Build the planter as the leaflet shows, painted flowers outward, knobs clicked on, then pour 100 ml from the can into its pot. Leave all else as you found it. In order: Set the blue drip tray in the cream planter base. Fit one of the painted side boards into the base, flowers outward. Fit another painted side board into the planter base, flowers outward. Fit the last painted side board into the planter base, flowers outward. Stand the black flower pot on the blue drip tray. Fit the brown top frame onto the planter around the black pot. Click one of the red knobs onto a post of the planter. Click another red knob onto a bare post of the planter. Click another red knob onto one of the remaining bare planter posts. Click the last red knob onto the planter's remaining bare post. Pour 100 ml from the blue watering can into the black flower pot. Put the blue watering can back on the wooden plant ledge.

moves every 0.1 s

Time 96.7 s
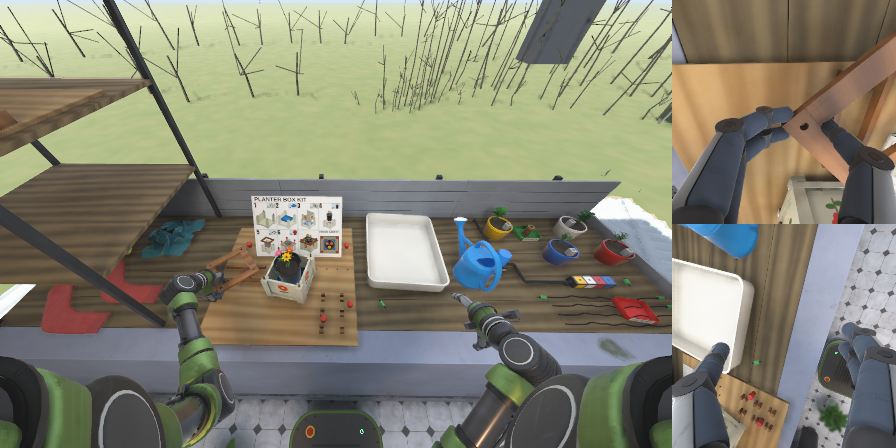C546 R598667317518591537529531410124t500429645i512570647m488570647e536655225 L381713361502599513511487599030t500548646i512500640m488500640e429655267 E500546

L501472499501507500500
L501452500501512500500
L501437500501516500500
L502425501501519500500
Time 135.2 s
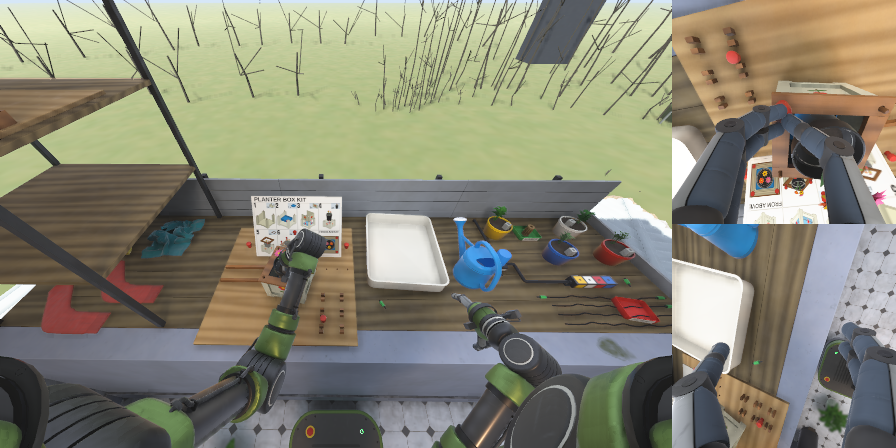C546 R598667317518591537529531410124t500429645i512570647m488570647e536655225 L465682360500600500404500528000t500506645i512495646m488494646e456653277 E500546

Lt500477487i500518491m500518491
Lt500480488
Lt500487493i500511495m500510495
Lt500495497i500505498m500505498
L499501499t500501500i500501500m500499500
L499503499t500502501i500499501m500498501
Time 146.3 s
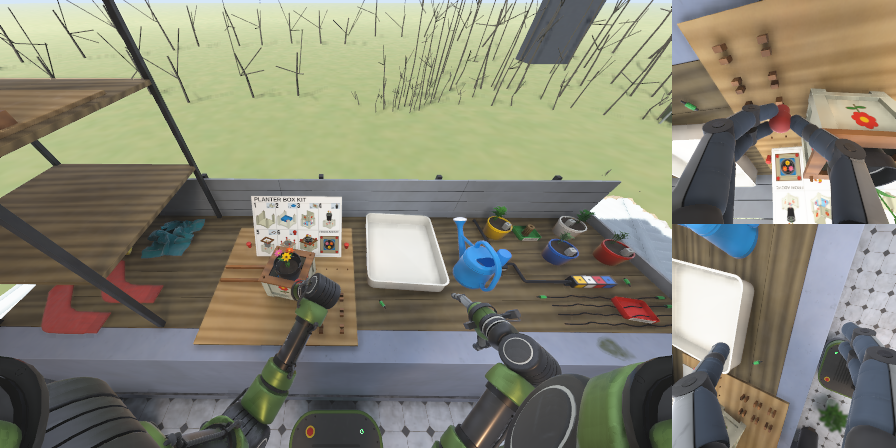C546 R598667317518591537529531410124t500429645i512570647m488570647e536655225 L479690343508596526404501528013t500514644i512485646m488482646e450659253 E500546

L445449526500492501500
L436466530500492500500
L430480533500492500500t500479490
L426494535500493500500
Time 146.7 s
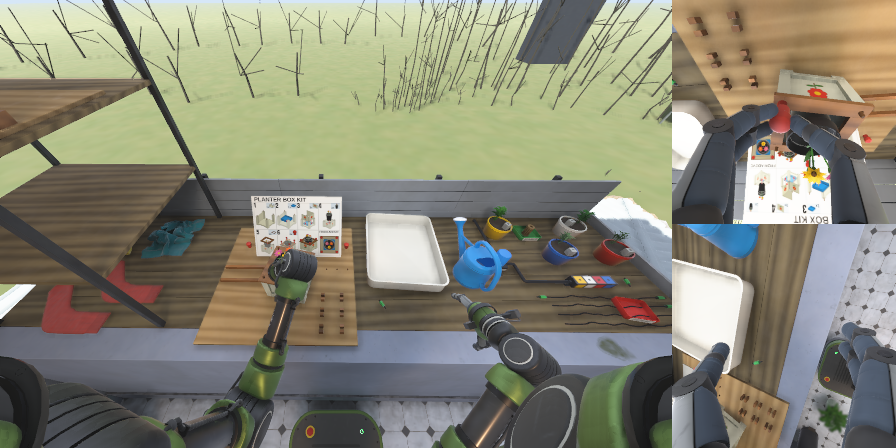C546 R598667317518591537529531410124t500429645i512570647m488570647e536655225 L460674353506596526402501519013t500514644i512485646m488482646e451658261 E500546

L426502535501493501500
L429512533501493501500
L436518530501494501500
L451522522501495501500
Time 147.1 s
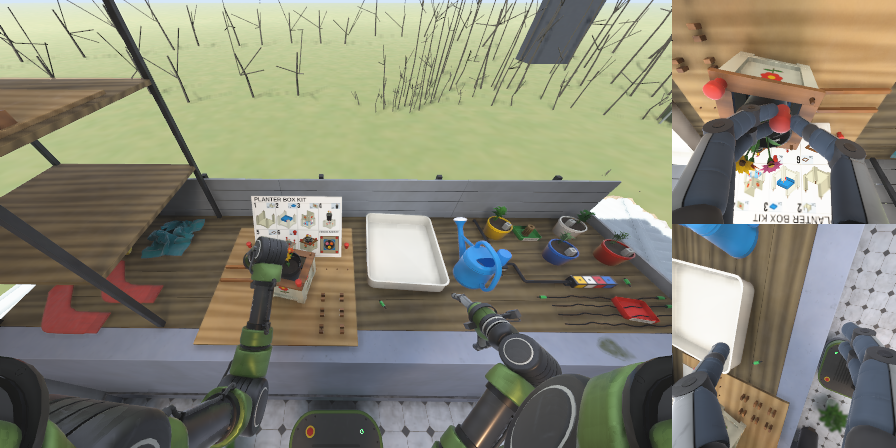C546 R598667317518591537529531410124t500429645i512570647m488570647e536655225 L441675363504596527401501513013t500514644i512485646m488482646e447656267 E500546

L467522515
L483517507500498500500
hold
hold
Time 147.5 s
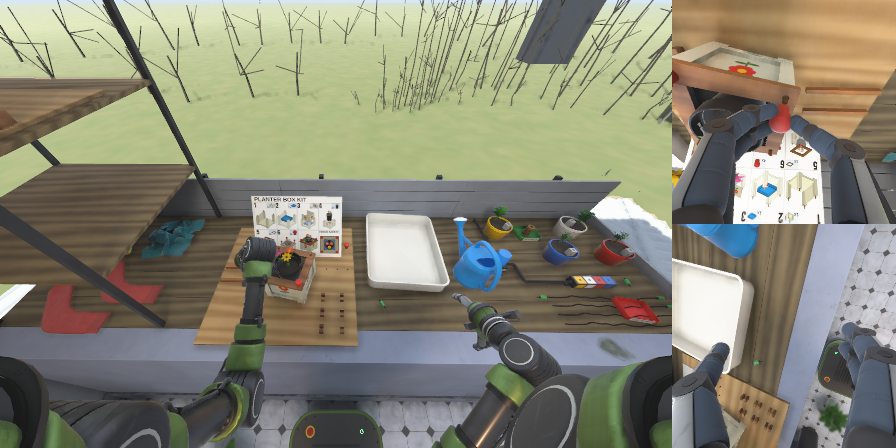C546 R598667317518591537529531410124t500429645i512570647m488570647e536655225 L430682368503596527400500509013t500514644i512485646m488482646e446656269 E500546

hold
hold
L499501499499500498500
L497502499498500495500m500522490
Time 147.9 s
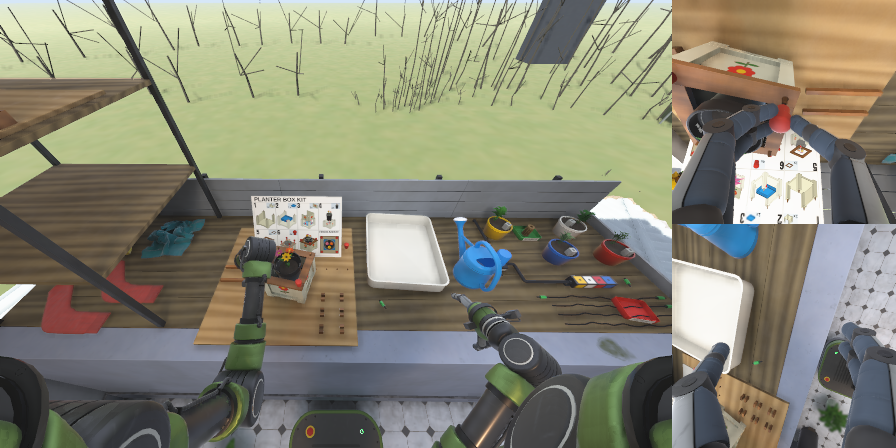C546 R598667317518591537529531410124t500429645i512570647m488570647e536655225 L429682368503596526400501509013t500514644i512485646m488482646e445656269 E500546

L496502498497500493500
L496502498496500493500
L497502498497500495500
hold
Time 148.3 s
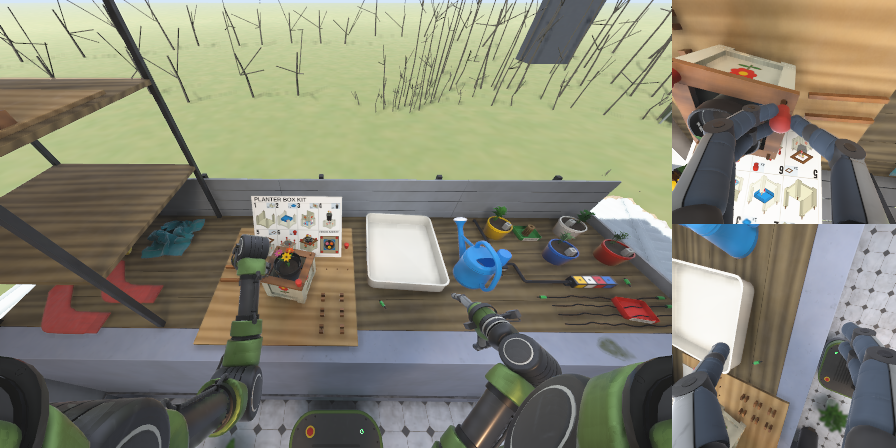C546 R598667317518591537529531410124t500429645i512570647m488570647e536655225 L429683368510597523401508509013t500514644i512486646m488482646e444655271 E500546

hold
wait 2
L500501499
L501504499499500501500
L501506499
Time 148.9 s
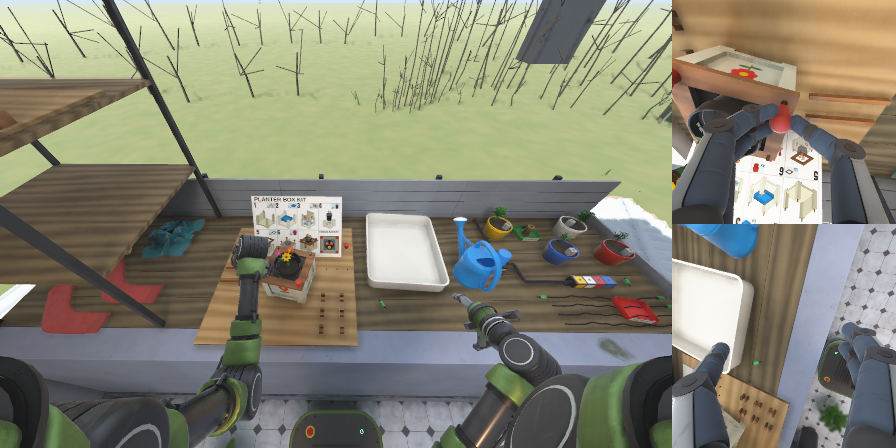C546 R598667317518591537529531410124t500429645i512570647m488570647e536655225 L428684368510597523401509508013t500514644i512486646m488482646e444655271 E500546

L501507499
L500505499
hold
hold
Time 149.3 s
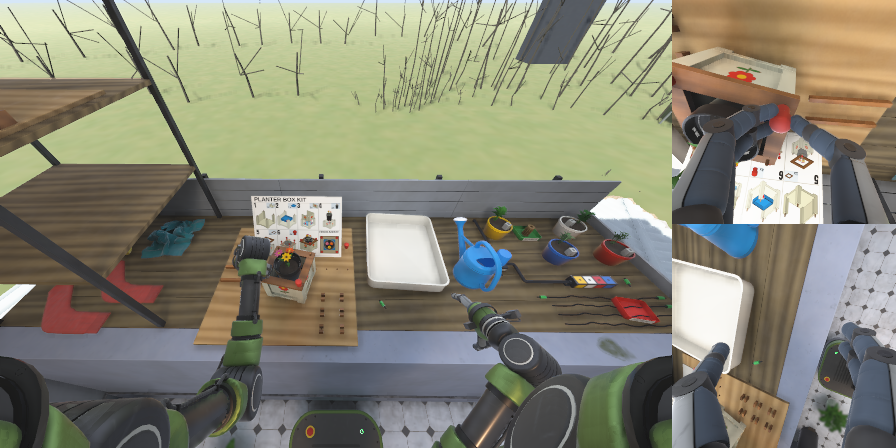C546 R598667317518591537529531410124t500429645i512570647m488570647e536655225 L429686368510597522401508508013t500514644i512486646m488482646e444655271 E500546

Lt500480491
hold
hold
L500501499t500489496i500509497m500511496
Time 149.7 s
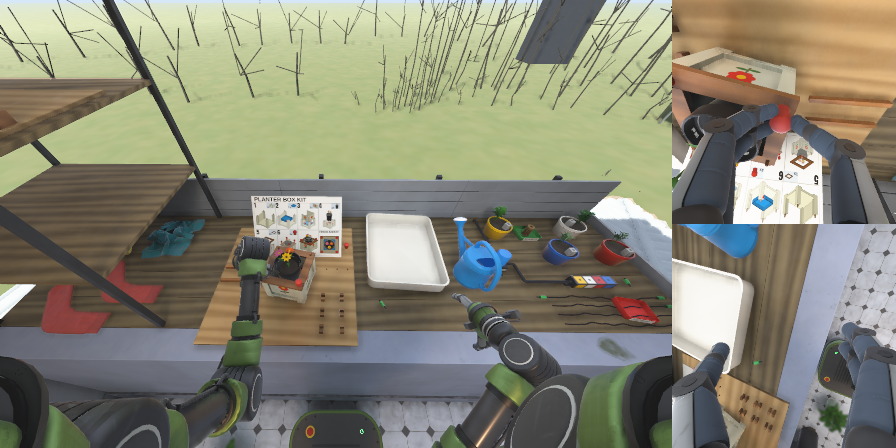C546 R598667317518591537529531410124t500429645i512570647m488570647e536655225 L429686368510597522401508508013t500514644i512486646m488482646e444655271 E500546

L500502499t500499500i500500501m500500501
Lt500501500i500498500m500498500
L500500499t500502500i500497500m500497500
L500493499t500503499i500497499m500497499
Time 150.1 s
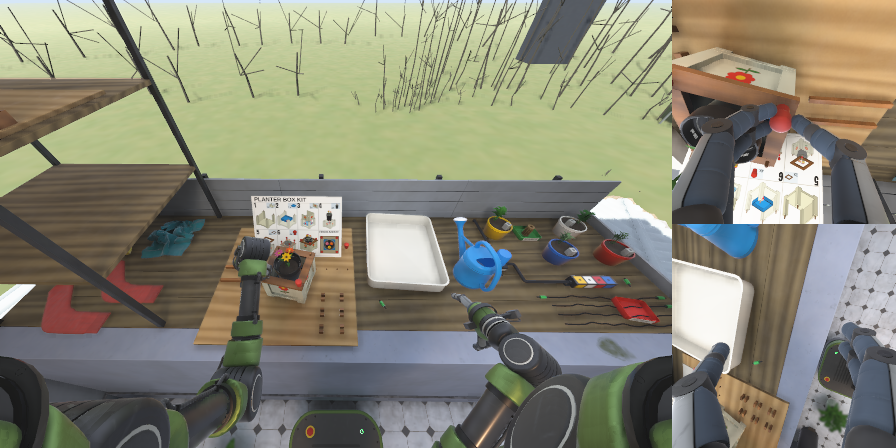C546 R598667317518591537529531410124t500429645i512570647m488570647e536655225 L429687368510597522401508508018t500517645i512483646m488480646e444655271 E500546

L500486499498500501500t500503500i500496500m500497500
L501484500494500503500t500503500i500497500
L502487502491500504500t500504500i500496500m500499500
L502492503488500505500t500504500
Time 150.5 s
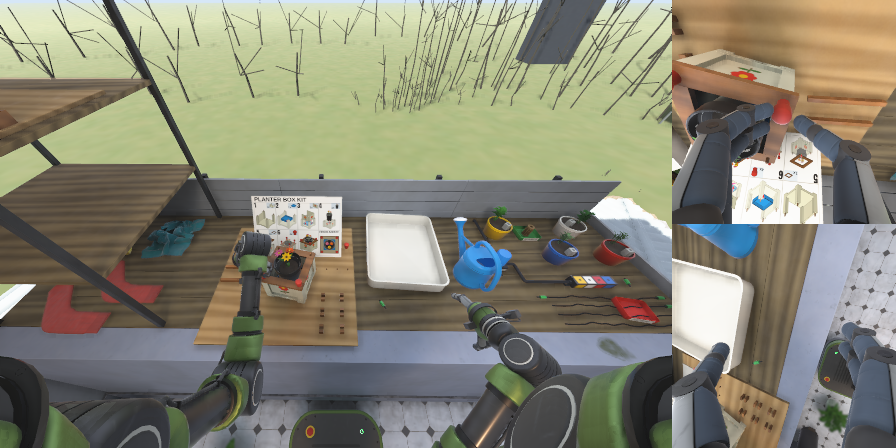C546 R598667317518591537529531410124t500429645i512570647m488570647e536655225 L429683368508598517401506508024t500520645i512480646m488477646e445654275 E500546

L502495503487501506500t500503500
L501496502487501506500t500502501
L501497502489501505500i500499501
L501497500492500504500t500501501
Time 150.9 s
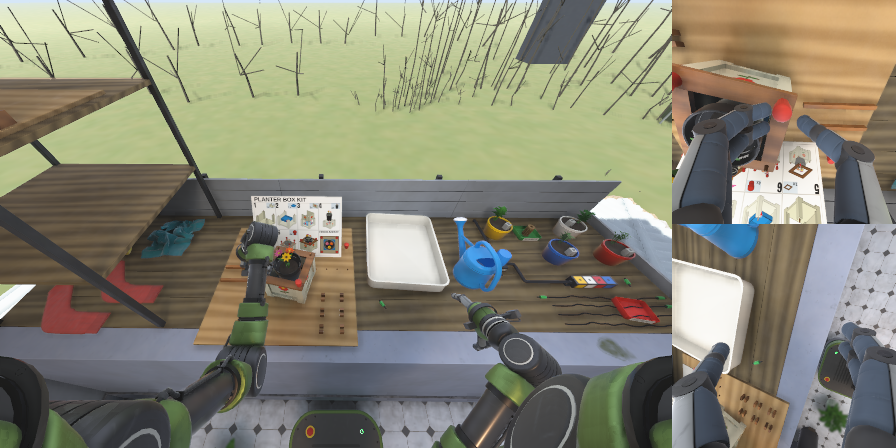C546 R598667317518591537529531410124t500429645i512570647m488570647e536655224 L429682368502600504400501508029t500523645i512478646m488477646e445651282 E500546

L500498499
hold
hold
hold
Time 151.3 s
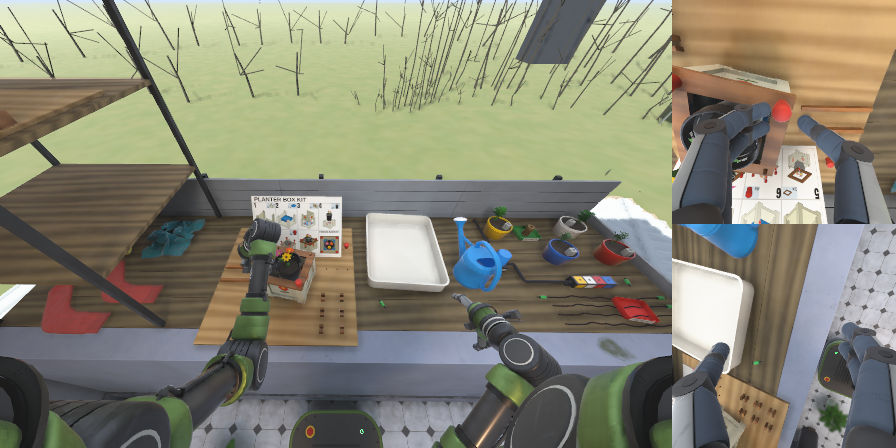C546 R598667316518591537529531410124t500429645i512570647m488570647e536655225 L429681368500600500400500508030t500524646i512477647m488477646e446650284 E500546

Lt500495500i500506500m500504501
hold
Lt500495500i500506500
Lt500495500i500506500m500506500
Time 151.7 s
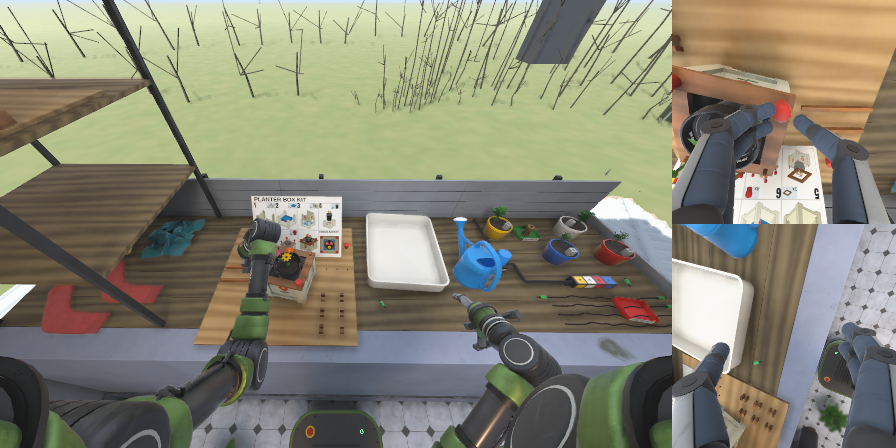C546 R598667317518591537529531410124t500429645i512570647m488570647e536655225 L429681368500600500400500508020t500519646i512483647m488481647e446650284 E500546

Lt500495500i500506500m500506500
Lt500495500i500506500m500506500
Lt500495500i500506500m500506500
L500500499t500495500i500506500m500506500
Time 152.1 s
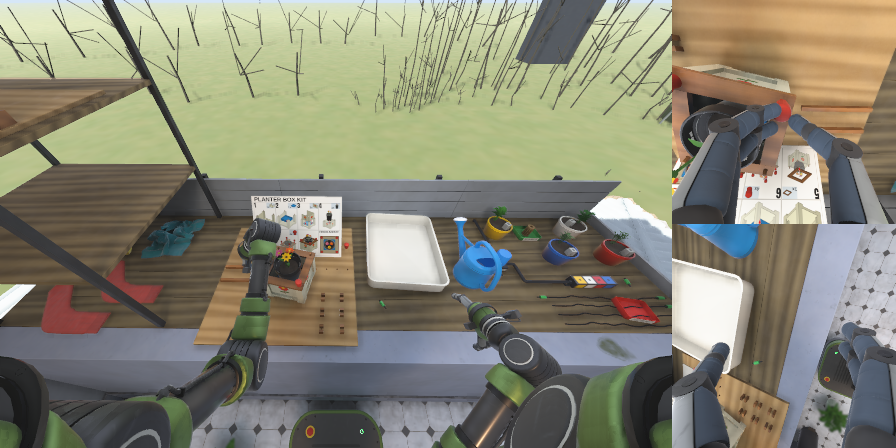C546 R598667317518591537529531410124t500429645i512570647m488570647e536655225 L429681368500600500400500508007t500513646i512489647m488488647e446650284 E500546

L500502499t500495500i500506500m500506500
L500504499t500495500i500506500m500506500
L500505499t500495500m500506500
L500506499t500496498i500504498m500504498
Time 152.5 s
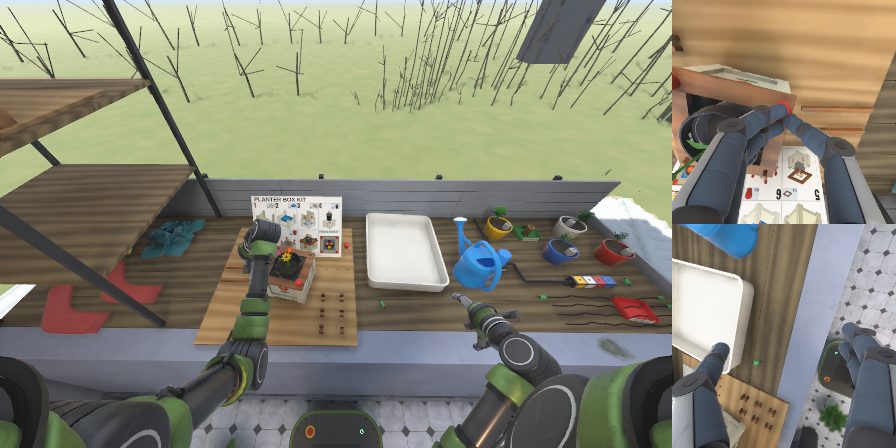C546 R598667317518591537529531410124t500429645i512570647m488570647e536655225 L429682369500600500400500508000t500507646i512495647m488494647e446650284 E500546

L500509499t500489495i500510496m500510496
L499511500t500481489i500515492m500516492
L499513499t500482491i500514494m500514494
L500513500t500488494i500509496m500508496
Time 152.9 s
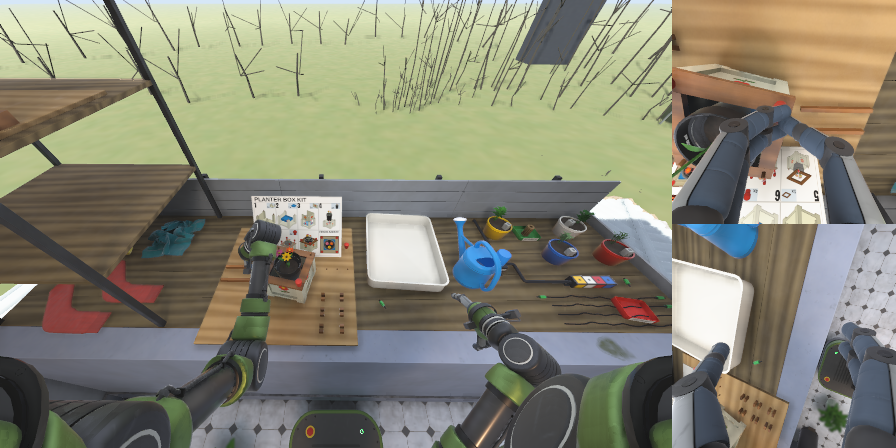C546 R598667317518591537529531410124t500429645i512570647m488570647e536655225 L428683369499600501400499508000t500503642i512499645m488499645e446650285 E500546

L501513499t500495498i500505498m500504498
Lt500499501i500502500m500501500
hold
hold
